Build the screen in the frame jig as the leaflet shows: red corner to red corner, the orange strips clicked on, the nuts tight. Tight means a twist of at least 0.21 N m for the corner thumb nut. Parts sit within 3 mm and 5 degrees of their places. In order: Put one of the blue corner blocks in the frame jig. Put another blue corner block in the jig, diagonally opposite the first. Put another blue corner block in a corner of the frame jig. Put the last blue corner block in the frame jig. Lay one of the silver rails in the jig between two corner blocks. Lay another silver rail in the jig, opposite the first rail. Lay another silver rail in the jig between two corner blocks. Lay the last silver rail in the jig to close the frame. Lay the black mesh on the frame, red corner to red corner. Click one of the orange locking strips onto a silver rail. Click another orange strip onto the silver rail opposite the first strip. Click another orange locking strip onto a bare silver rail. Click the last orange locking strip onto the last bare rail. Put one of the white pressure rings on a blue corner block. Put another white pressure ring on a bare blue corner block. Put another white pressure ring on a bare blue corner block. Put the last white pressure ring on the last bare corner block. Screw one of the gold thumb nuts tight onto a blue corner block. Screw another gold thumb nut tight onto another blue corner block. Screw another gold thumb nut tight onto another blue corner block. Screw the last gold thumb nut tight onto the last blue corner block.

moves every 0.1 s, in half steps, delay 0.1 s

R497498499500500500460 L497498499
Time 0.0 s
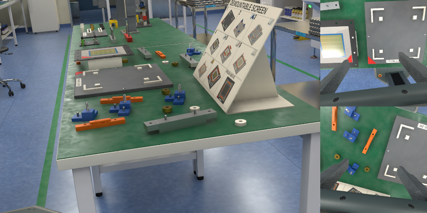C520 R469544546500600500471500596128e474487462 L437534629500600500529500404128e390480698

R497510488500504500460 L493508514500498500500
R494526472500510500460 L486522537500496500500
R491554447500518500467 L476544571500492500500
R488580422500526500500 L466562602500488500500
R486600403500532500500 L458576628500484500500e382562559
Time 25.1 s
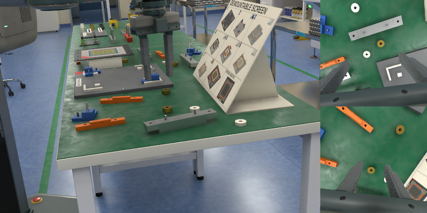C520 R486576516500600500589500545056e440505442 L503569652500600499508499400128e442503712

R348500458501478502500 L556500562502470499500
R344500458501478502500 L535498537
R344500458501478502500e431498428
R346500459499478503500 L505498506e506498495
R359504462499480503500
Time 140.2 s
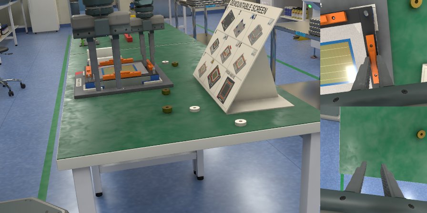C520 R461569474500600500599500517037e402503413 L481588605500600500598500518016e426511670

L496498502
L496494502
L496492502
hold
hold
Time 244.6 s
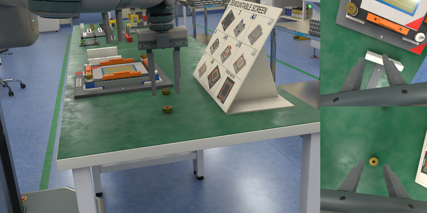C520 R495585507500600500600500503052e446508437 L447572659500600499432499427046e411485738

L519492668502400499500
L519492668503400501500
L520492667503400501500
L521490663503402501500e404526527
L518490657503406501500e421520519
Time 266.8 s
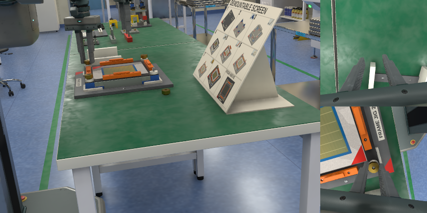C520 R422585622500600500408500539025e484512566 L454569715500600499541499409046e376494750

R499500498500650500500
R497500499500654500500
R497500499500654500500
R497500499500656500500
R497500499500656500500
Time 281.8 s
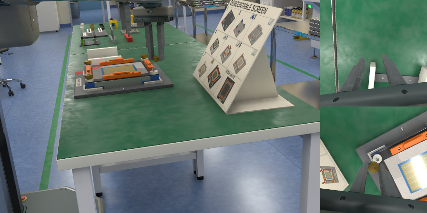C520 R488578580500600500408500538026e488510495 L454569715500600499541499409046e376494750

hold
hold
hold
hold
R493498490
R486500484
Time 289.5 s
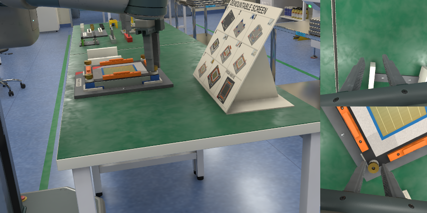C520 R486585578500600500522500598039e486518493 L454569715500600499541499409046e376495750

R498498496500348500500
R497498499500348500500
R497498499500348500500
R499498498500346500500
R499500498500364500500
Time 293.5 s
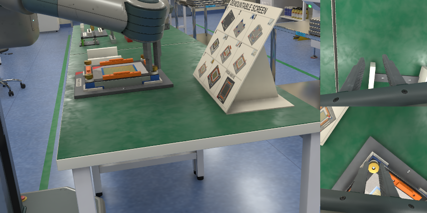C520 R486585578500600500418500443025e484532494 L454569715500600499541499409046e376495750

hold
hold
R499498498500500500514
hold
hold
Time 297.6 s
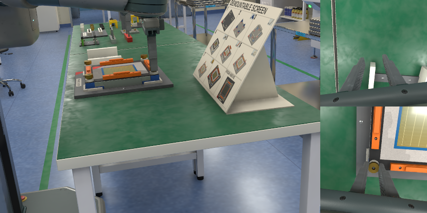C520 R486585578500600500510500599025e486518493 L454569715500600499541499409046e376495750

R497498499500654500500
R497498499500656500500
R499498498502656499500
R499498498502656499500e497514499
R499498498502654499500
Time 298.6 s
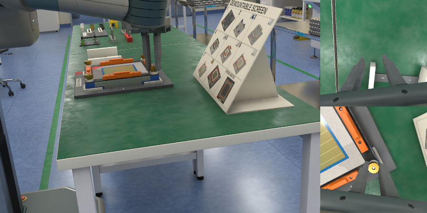C520 R485585578500600500585500447025e485524493 L454569715500600499541499409046e376495750

R499498498500656500500
R499498498500654500500
R499498498500654500500
R499498498500654500500
R499498498500654500500
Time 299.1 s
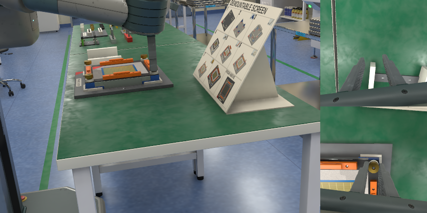C520 R485585578500600500483500401025e484529493 L454569715500600499541499409046e376495750

R499498498500652500500
R499498498499616498500
R499498498499570498500
hold
hold
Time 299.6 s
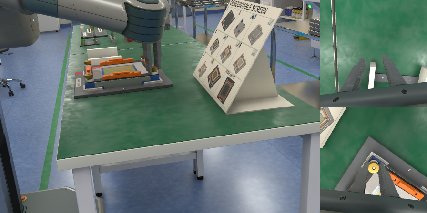C520 R485585578500600500417500444025e484533494 L454569715500600499541499409046e376495750

hold
R499498498500502500500
hold
hold
R499498498500500500514
hold
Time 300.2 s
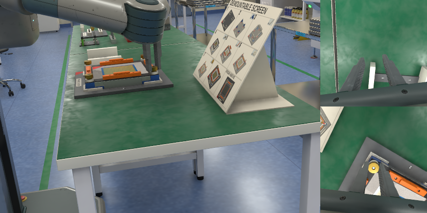C520 R485585578500600500415500447025e484533494 L454569715500600499541499409046e376495750

hold
hold
R498498496500482500500
R498498496500438500500
R498500496500394500500e505478496
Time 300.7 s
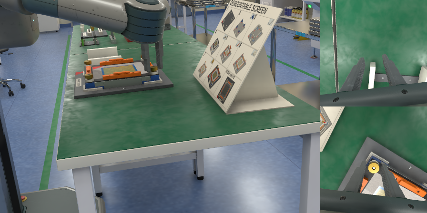C520 R486585578500600500421500439039e484532494 L454569715500600499541499409046e376495750

R499500498502364499500
R499500498502352499500
R499498498502348499500
R496498497500346500500
R496498497500344500500
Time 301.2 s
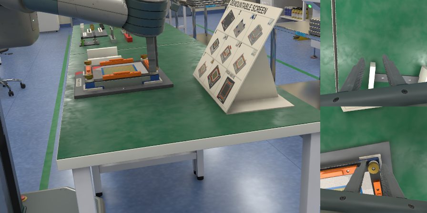C520 R486585578500600500508500400039e485528493 L454569715500600499541499409046e376495750

R497498499500344500500
R499498498502346499500e504476498
R499498498502346499500
R499498498500346500500
R499498498500344500500
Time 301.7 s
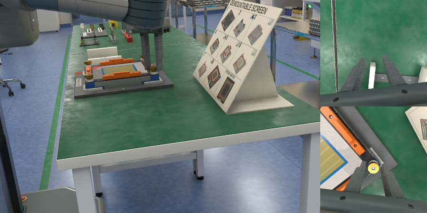C520 R486585578500600500591500459039e485523493 L454569715500600499541499409046e376494750

R497498499500344500500
R497498499500346500500
R498498496500346500500
R498498496500346500500
R498498496500346500500e504480503
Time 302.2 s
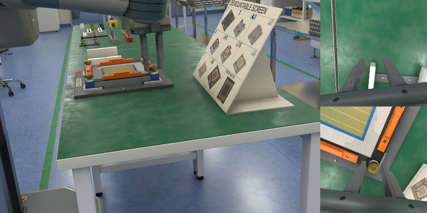C520 R486585578500600500580500561039e486520493 L454569715500600499541499409046e376494750

R499498498500346500500
R499498498500346500500
R499498498500344500500
R499498498500344500500
R499498498500362500500
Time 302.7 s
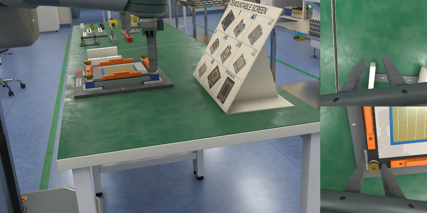C520 R486585578500600500485500599039e486517493 L454569715500600499541499409046e376495750

R497498499500408500500
R497498499500452500461
hold
R498500496
hold
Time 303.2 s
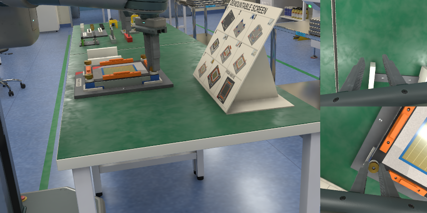C520 R486585578500600500447500585025e487516493 L454569715500600499541499409046e376495750

R498500496500518500500
R498500496500562500500e500502500
R498500496500606500500
R498500496500636500500
R499500498500650500500
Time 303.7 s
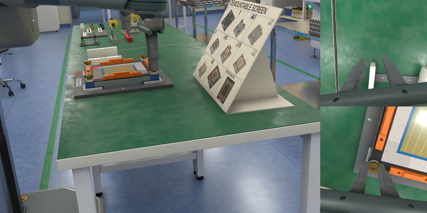C520 R486585578500600500489500599025e486517493 L454569715500600499541499409046e376495750

R499500498500654500500
R497500499500656500500e499514503
R497500499500654500500
R497500499500654500500
R499500498500656500500
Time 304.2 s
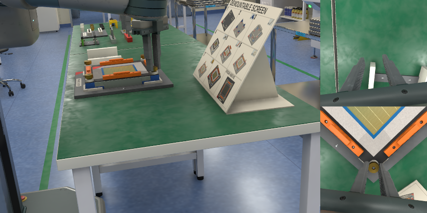C520 R486585578500600500575500566025e486519493 L454569715500600499541499409046e376495750

R499500498500656500500
R499500498502656499500
R499500498502656499500
R499500498502656499500e496518502
R499500498500656500500
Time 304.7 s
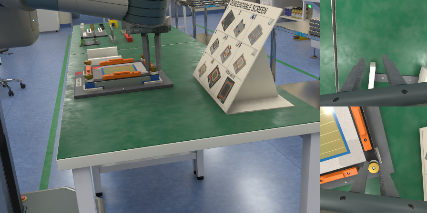C520 R485585578500600500589500455025e485524493 L454569715500600499541499409046e376495750

R499500498500654500500
R499500498500654500500
R499500498500656500500
R499500498500656500500e497518504
R499500498500656500500
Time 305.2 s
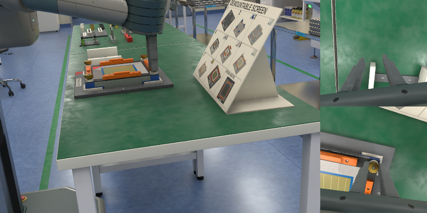C520 R485585578500600500504500400025e484528493 L454569715500600499541499409046e376495750

R499500498500638500500
R499500498500596500500
R499500498500554500500
hold
hold
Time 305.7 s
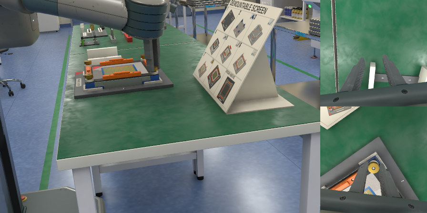C520 R486585578500600500445500416027e484530494 L454569715500600499541499409046e376495750

hold
hold
R499500498500502500519
hold
hold
hold
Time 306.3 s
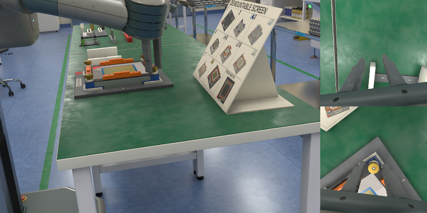C520 R486586578500600500444500417046e484530494 L454569715500600499541499409046e376495750

R499496498
R498476496
R498450492502500499540e509446491
R502434457502500499540e499430456
R507430411500500500540e481428412
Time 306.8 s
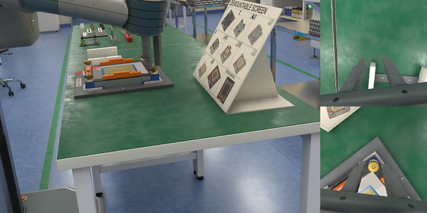C520 R486580576500600500444500417076e485524492 L454569715500600499541499409046e376495750

R512438369500500500540e457448379
R513448344500500500540e438458361
R514454335500500500513e422462351
R515458332
R515458332
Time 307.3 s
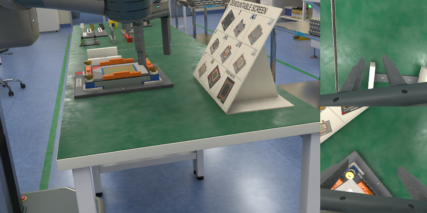C520 R489569548501600501444501417128e473515465 L454569715500600499541499409046e376495750

R514458330
R516460330
R516460330498500501500
R515460334
R513462339
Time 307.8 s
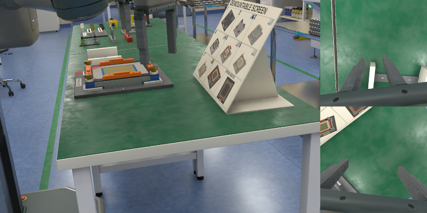C520 R492562517500600501444501417128e455510445 L454569715500600499541499409046e376495750

R511466363
R507474393
R504482432
hold
hold
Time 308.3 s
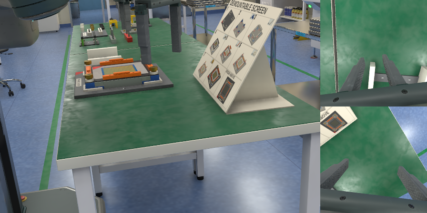C520 R494557494500600501444500417128e438507432 L454569715500600500541499409046e376495750

hold
hold
hold
hold
hold
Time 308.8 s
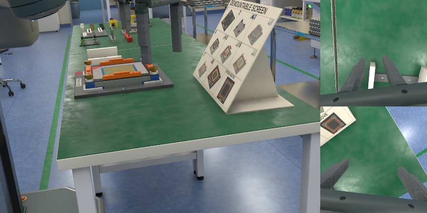C520 R494557493500600500444500417128e438507432 L454569715500600500541500409046e376495750

hold
hold
hold
hold
hold
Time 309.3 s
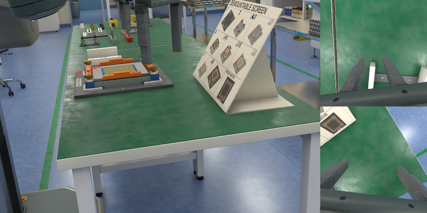C520 R494557493500600500444500417128e438507432 L454569715500600500541500409046e376495750

done
